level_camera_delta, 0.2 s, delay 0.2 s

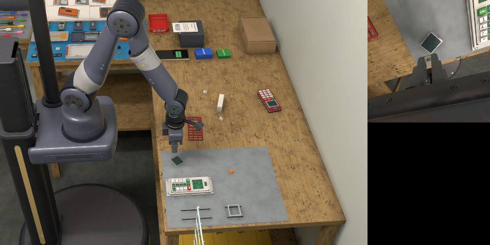R 23 1341 1252, 0 100 1, 5 1 -100, 12. Base. Camera 1410, 3 70 72, 100 -4 0

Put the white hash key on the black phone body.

R500513382500495500497 B500500500
